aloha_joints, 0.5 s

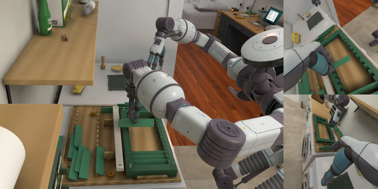R joints 115 88 -55 118 116 -77 -22, 561 -398 194, 0 0 -100, 58 82 0, 119, tips 21 -14 152, 34 130 154, 9 130 155. L joints 137 32 -87 96 106 -81 -27, 721 18 125, 3 34 -94, 1 94 34, 0, tips 22 -48 153, 31 -68 154, 6 -69 155. Torso joints 277. Base. Camera 873 1059 825, -14 -87 -48, -99 12 7
[2.386, 0.552, -1.522, 1.668, 1.849, -1.419, -0.463, 0.00, 0.022, -0.048, 0.153, 0.031, -0.068, 0.154, 0.006, -0.069, 0.155, 2.015, 1.540, -0.953, 2.057, 2.019, -1.348, -0.383, 1.00, 0.021, -0.014, 0.152, 0.034, 0.130, 0.154, 0.009, 0.130, 0.155, 0.277, 0.000, 0.000, 0.000]

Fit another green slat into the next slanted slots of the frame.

[2.418, 0.653, -1.589, 1.824, 1.798, -1.499, -0.418, 0.00, 0.024, -0.070, 0.144, 0.030, -0.053, 0.148, 0.006, -0.061, 0.151, 2.017, 1.538, -0.952, 2.055, 2.018, -1.352, -0.382, 1.00, 0.021, -0.014, 0.152, 0.034, 0.130, 0.154, 0.009, 0.130, 0.155, 0.275, 0.000, 0.000, 0.000]
